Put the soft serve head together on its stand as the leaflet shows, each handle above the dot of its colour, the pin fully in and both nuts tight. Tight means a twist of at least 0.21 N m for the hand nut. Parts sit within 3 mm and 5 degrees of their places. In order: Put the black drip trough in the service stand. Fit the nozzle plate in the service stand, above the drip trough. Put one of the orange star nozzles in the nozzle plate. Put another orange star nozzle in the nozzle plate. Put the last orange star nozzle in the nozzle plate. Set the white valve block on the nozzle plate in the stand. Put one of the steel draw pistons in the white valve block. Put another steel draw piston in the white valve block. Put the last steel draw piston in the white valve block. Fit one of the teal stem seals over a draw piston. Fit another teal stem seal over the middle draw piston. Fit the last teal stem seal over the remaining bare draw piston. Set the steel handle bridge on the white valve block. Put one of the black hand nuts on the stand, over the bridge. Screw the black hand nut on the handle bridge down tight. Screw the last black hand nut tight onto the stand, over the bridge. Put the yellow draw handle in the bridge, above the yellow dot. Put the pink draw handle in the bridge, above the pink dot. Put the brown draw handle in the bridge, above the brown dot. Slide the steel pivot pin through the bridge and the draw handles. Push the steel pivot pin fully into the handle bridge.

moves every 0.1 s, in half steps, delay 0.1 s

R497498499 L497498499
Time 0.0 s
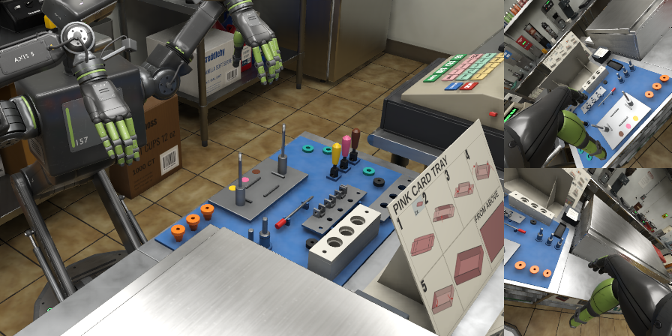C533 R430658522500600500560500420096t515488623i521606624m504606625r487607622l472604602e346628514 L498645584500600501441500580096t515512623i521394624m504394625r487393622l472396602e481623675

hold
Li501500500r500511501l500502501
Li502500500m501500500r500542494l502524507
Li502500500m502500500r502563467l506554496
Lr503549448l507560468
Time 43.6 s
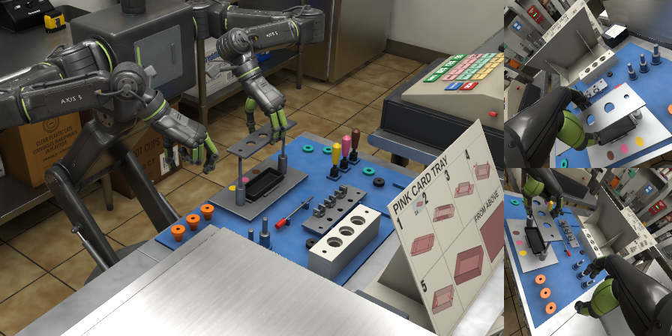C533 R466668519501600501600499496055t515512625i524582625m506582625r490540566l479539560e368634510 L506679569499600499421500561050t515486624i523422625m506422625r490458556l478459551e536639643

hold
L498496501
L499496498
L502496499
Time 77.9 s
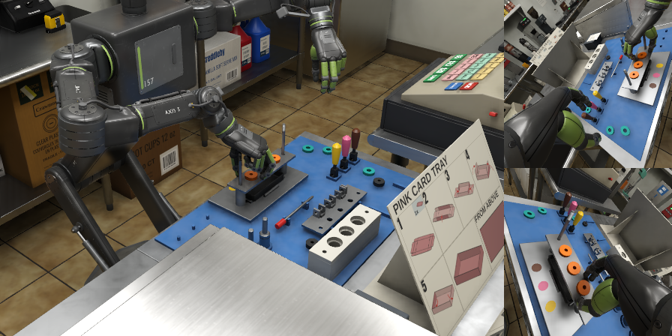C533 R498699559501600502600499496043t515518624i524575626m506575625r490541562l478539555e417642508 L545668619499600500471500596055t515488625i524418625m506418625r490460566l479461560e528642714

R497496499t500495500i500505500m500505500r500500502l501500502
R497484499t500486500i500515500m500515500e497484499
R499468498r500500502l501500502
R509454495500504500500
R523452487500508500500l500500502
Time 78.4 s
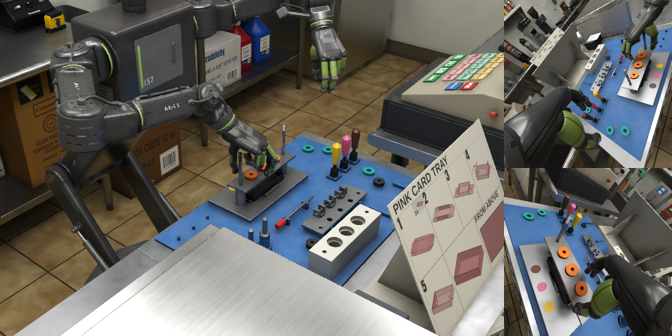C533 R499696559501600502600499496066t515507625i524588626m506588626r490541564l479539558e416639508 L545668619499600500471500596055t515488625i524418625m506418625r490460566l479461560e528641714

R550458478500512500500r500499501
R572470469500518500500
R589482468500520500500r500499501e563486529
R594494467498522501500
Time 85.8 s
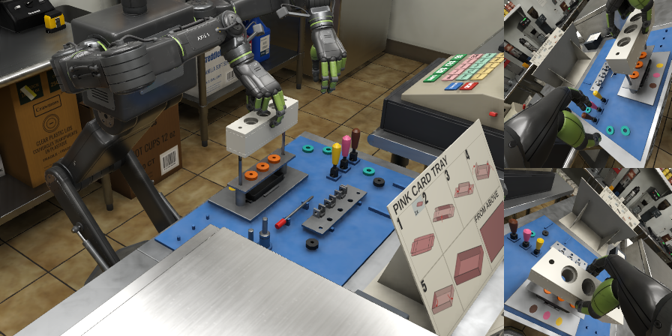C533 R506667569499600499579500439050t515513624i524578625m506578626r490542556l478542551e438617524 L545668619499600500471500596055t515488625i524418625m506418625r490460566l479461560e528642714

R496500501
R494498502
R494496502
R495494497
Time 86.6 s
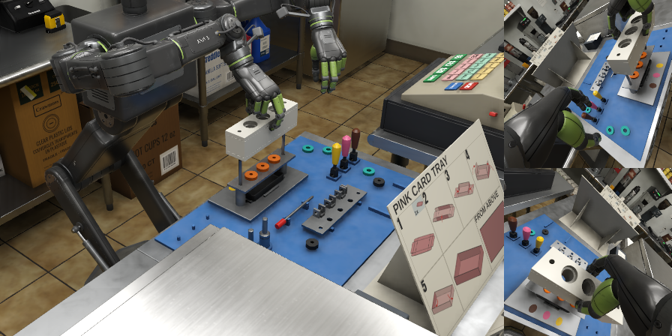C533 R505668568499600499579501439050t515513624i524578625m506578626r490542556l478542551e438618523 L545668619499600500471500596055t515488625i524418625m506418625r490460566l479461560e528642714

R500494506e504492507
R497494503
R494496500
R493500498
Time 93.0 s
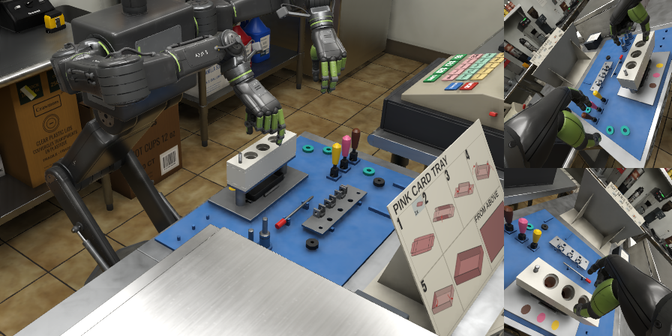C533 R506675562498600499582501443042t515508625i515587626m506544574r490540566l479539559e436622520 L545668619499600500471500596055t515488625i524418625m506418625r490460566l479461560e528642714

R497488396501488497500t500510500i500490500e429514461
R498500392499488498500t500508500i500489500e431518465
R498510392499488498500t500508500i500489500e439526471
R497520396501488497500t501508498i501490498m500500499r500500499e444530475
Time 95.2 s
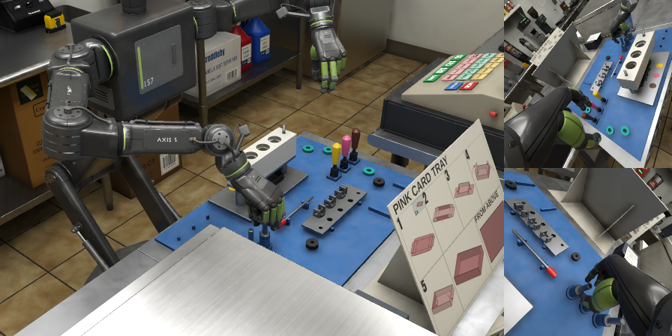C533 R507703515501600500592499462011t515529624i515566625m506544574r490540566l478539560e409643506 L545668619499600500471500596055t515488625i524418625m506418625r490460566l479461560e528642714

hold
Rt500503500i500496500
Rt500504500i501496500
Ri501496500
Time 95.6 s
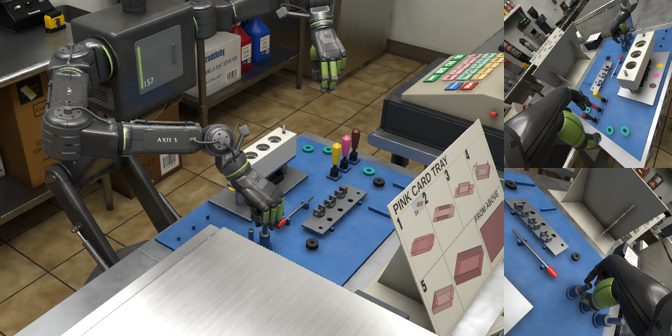C533 R507703515501600500592499462005t515533624i515562625m506544574r490540566l478539560e409643506 L545668619499600500471500596055t515488625i524418625m506418625r490460566l479461560e528642714

Rt500504500i501496500
Rt500499500i500498500
Rt500504499i500497499m500500499r500500499
Rt501510497i501492497m500500497r500500497l501500498
Rt501514496i502489496
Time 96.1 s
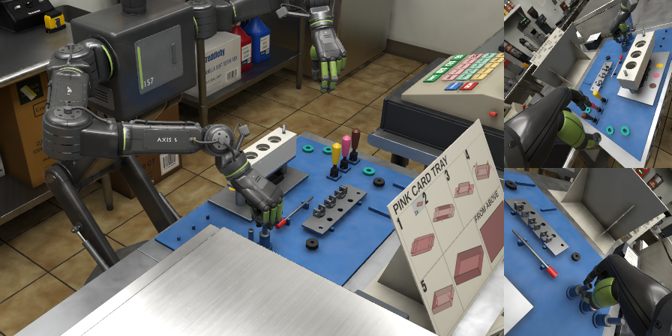C533 R507703515501600500592499462001t515535624i516558625m506544574r490540566l479539560e409643506 L545668619499600500471500596055t515488625i524418625m506418625r490460566l479461560e528642714

Rm500500497r500500497l501500497
R498496501t501513496i502489496m500500497r500500497
R498482501m500500497r500500497l501500497
R499464503m500500497r500500497
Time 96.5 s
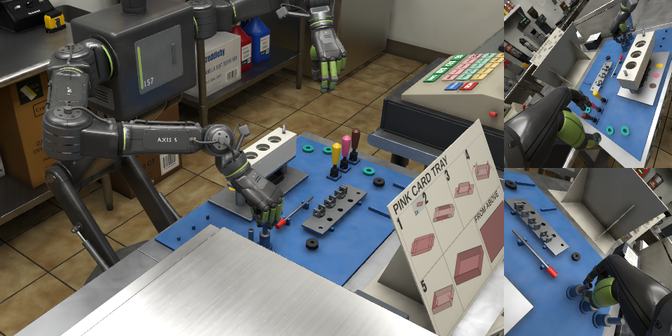C533 R507703515501600500592499462000t515536624i517558625m506544570r490540562l479539556e409643506 L545668619499600500471500596055t515488625i524418625m506418625r490460566l479461560e528642714

R501442510
R501426523i501488496m500500497r500501497l500500498
R503420543500502500500
R505422563500504500500m500500497l500501498e524458509
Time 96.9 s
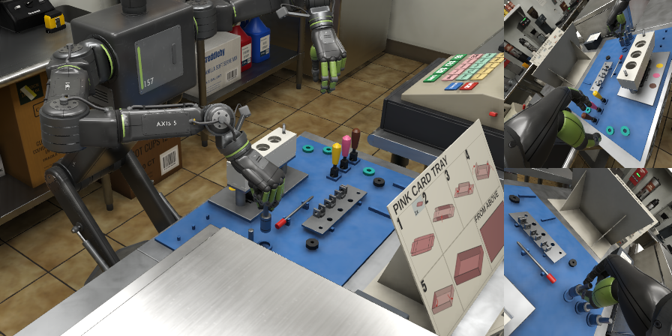C533 R507690519502600500592499462000t515536624i516558625m507544566r491540558l479539553e409638506 L545668619499600500471500596055t515488625i524418625m506418625r490460566l479461560e528642714

R507428577499504498500e531456513
R508436586499504498500m500501498r499501499l500501499e539460517
R507444590500504500500e546462521
R508448592500504500500
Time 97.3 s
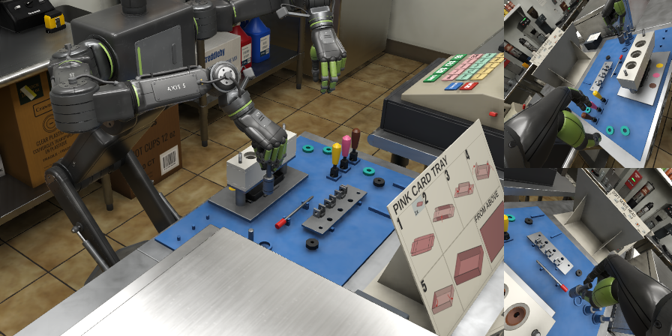C533 R509676536502600500591498459000t515536624i516558625m507545564r490541557l479540552e416630509 L545668619499600500471500596055t515488625i524418625m506418625r490460566l479461560e528642714

R508454592t502512496m500500499r500501499l500501499
R508458594499502498500
R508460594499504498500
R506464594500504500500e558460547
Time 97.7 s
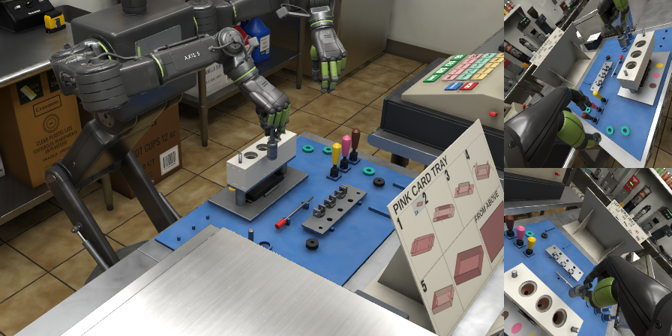C533 R511667556503600499590497457000t515536624i516558625m507545563r490542556l478541551e427622515 L545668619499600500471500596055t515488625i524418625m506418625r490460566l479461560e528642714

R507476590e555466548
R506488580500502500500e550478545
R504506560e540494534
R502520539e530504522
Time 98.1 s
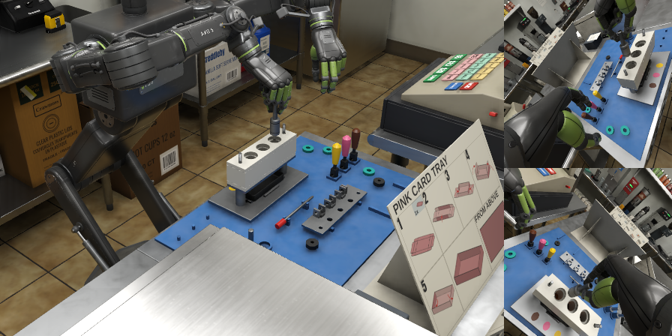C533 R512663575503600498589497455000t515536624i516558625m507545563r490542556l478541551e439615525 L545669619499600500471500596055t515488625i524418625m506418625r490460566l479461560e528642714

R500526519
R497520505501500497500
R496510501
hold
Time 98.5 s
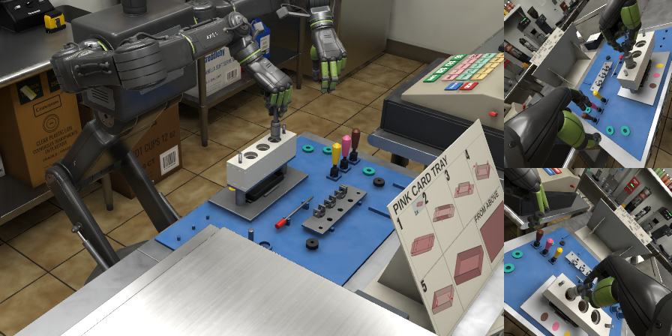C533 R513669579503600499589497454000t515536624i516558625m507545563r490542556l478541551e444617528 L545668619499600500471500596055t515488625i524418625m506418625r490460566l479461560e528642713

hold
hold
R496500499
R496504499501500502500
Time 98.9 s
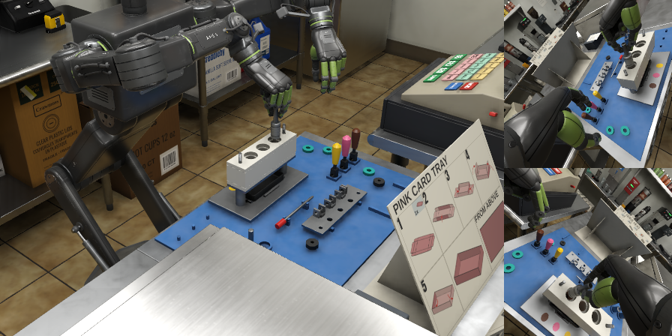C533 R513669579503600499589497454000t515536624i516558625m507545563r490542556l478541551e444617528 L545668619499600500471500596055t515488625i524418625m506418625r490460566l479461560e528642714

R496506499
R496508499
R496508499
hold
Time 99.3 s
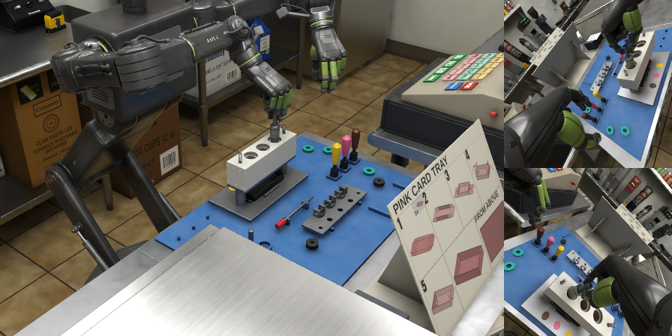C533 R513671579502600499589498454000t515536624i516558625m507545563r490542556l478541551e444618528 L545668619499600500471500596055t515488625i524418625m506418625r490460566l479461560e528642714

R498502501
R498504501
R497506499
R496506499
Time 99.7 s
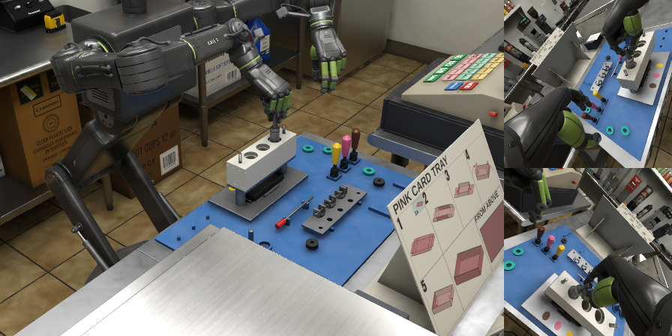C533 R513672579502600499589498454000t515536624i516558625m507545563r490542556l478541551e444619528 L545668619499600500471500596055t515488625i524418625m506418625r490460566l479461560e528642714

R496506499
R496506499
R498504501
hold
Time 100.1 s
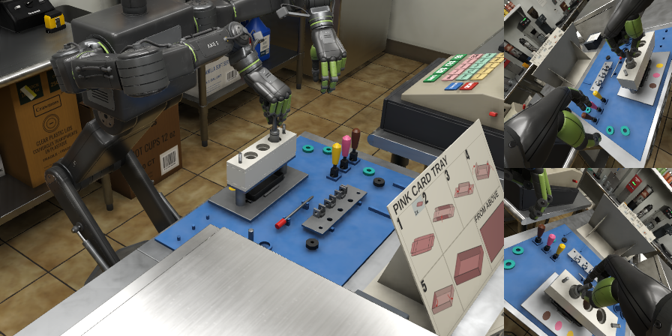C533 R513674579502600499589498454000t515536624i516558625m507545563r490542556l478541551e444620527 L545668619499600500471500596055t515488625i524418625m506418625r490460566l479461560e528642714

hold
R496498499
hold
R496504499
R497518499
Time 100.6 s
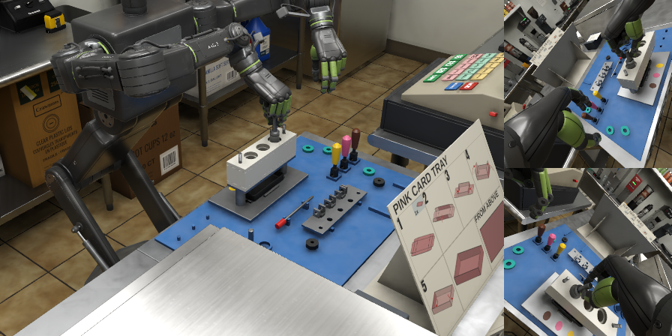C533 R513675579502600499589498454000t515536624i516558625m507545563r490542556l478541551e445620527 L545668619499600500471500596055t515488625i524418625m506418625r490460566l479461560e528642714

R497530499
R496534501
R496526501e507510502
R497514499e506504505
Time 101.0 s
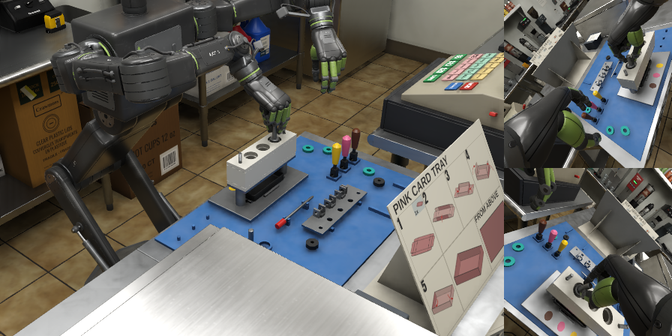C533 R513681579502600499589498454000t515536624i516558625m507545563r490542556l478541551e446624527 L545668619499600500471500596055t515488625i524418625m506418625r490460566l479461560e528642714

R497504499t501506498i501494498e503500503
Rt500499500i500499500
Rt500498500i500502500
Rt500496500i499504500
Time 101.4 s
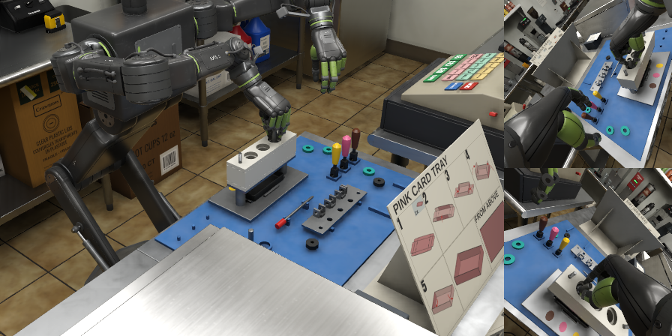C533 R513683579502600499589498454002t515535624i516558625m507545563r490542556l478541551e446624527 L545668619499600500471500596055t515488625i524418625m506418625r490460566l479461560e528642714

Rt500492500i499509500m500500502r500499502l500499501
Rm500497504r500497503l501497503
Ri500504500m500500505r500499506l501498505
Rm500500504r500500504
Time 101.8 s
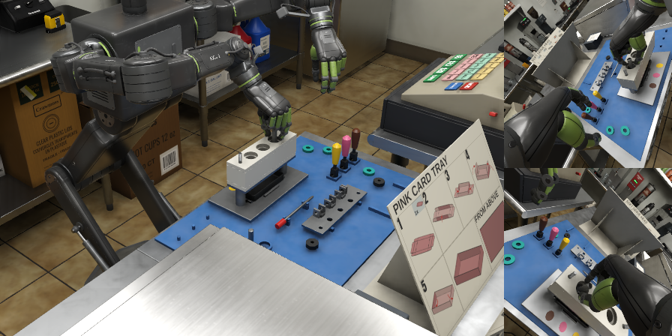C533 R513683579502600499589498454012t515528625i515566626m507544565r490541558l478540552e446624527 L545668619499600500471500596055t515488625i524418625m506418625r490460566l479461560e528642714

Rm499502505r500500503l500500502
Rm499500506r500500502l500500502
R498490501m500499504r500500502
R498476501m500499503r500500502l500500502
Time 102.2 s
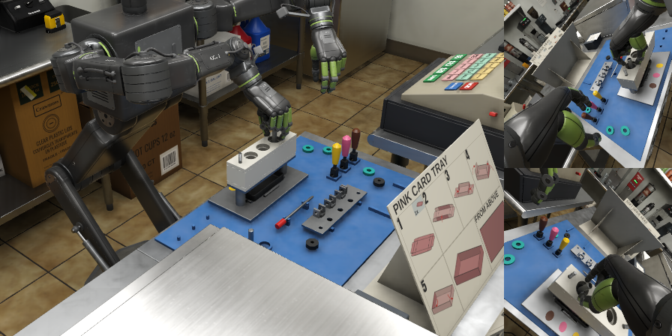C533 R513683579502600499589498454015t515526625i515567626m506544571r490540563l479539556e446624527 L545668619499600500471500596055t515488625i524418625m506418625r490460566l479461560e528642714

R496460499t500499500i500501500r500500502
R495450497r500500502l500500502
R493454485
R491468463
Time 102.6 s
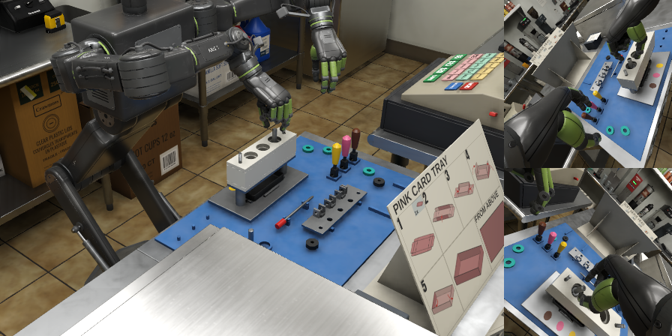C533 R512676579502600499589498454015t515526625i516568626m506543574r490540565l478539559e445621527 L545668619499600500471500596055t515488625i524418625m506418625r490460566l479461560e528642714

R485484440500498500500
R481500420
R479510406500498500500e433514454
R478516402501496502500
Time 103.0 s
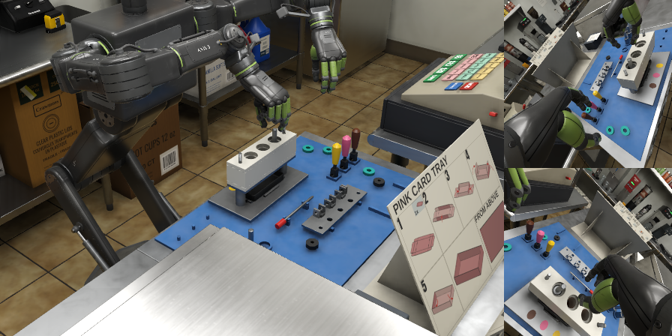C533 R510672567503600499589497455015t515525625i516568626m506543574r490540566l478539560e435621520 L545668619499600500471500596055t515488625i524418625m506418625r490460566l479461560e528642714

R476518403
R476520403500498500500
R478520402500496500500
R479520400
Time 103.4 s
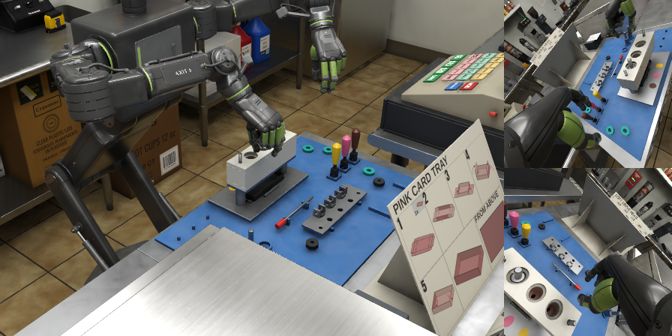C533 R506676545502600500590498457015t515525625i516568626m506543574r490540566l478539560e420627511 L545668619499600500471500596055t515488625i524418625m506418625r490460566l479461560e528642714

R478520402500496500500e442520482
R478522402e448518487
R479528406500498500500e453520490
R478536410501498502500
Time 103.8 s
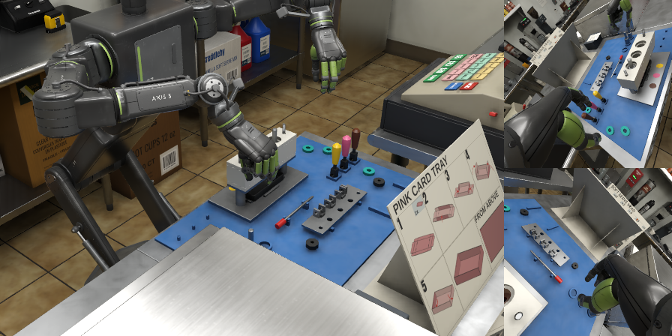C533 R502681524502600500592498460016t515525625i516568626m506543574r490540566l478539560e407632506 L545668619499600500471500596055t515488625i524418625m506418625r490460566l479461560e528642714

R482544422500498500500
R487552443500498500500
R490556468
R496554487
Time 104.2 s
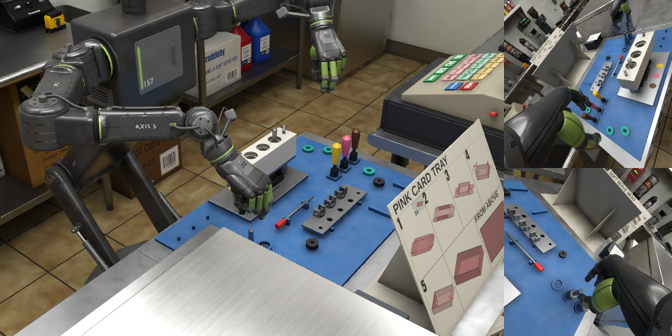C533 R499691507501600501592500462016t515525625i516568626m506543574r490540566l478539560e400638505 L545668619499600500471500596055t515488625i524418625m506418625r490460566l479461560e528642714

R497546499
R499532503
R499518503
R498506501
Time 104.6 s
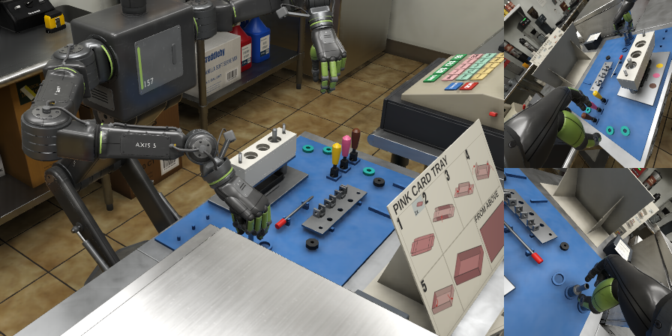C533 R499701505501600501592500462016t515525625i516568626m506543574r490540566l478539560e400642505 L545668619499600500471500596055t515488625i524418625m506418625r490460566l479461560e528642714

hold
hold
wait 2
R500498500
hold
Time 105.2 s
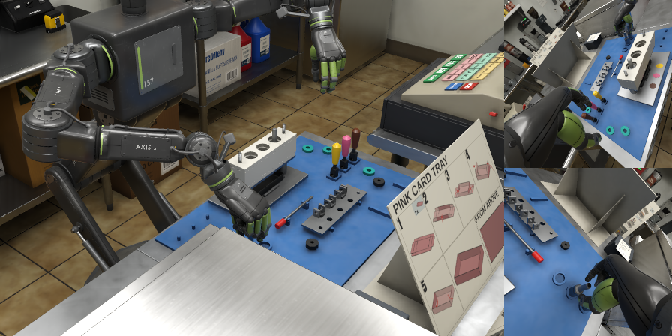C533 R499702505501600501592499461016t515525625i516568626m506543574r490540566l478539560e400643505 L545668619499600500471500596055t515488625i524418625m506418625r490460566l479461560e528642714

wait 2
R499500503
R499502504499498498500t500506500i500495500
R499502503
Rt500506500i500494500
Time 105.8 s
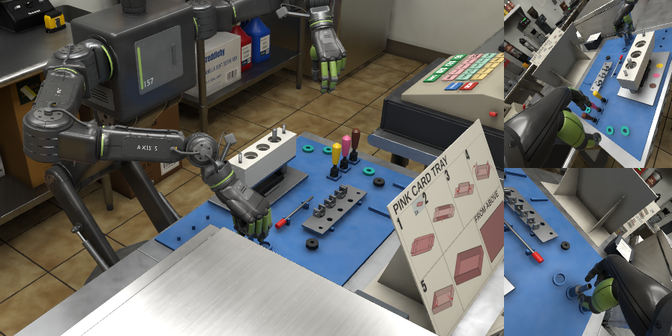C533 R499703505501600501592499462014t515526625i516567626m506543574r490540566l478539560e401643505 L545668619499600500471500596055t515488625i524418625m506418625r490460566l479461560e528642714

Rt500505500i500494500
R498498501t500505500i500494500
Rt500505500i501494500
Rt500503500i501494500
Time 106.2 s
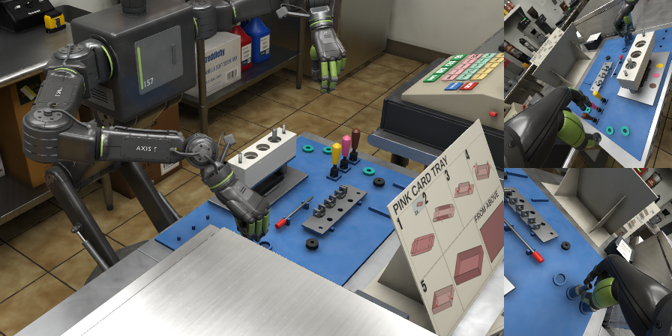C533 R499703505502600501593499462003t515534625i516560626m506543574r490540566l478539560e400643505 L545668619499600500471500596055t515488625i524418625m506418625r490460566l479461560e528642714

Rt500504499i500496499
Rt501509497i501492497m500500498r500500498l501501498
Rt501514495i502488495m500500497r500500497
Ri502487495m500500497r500500497l501501497
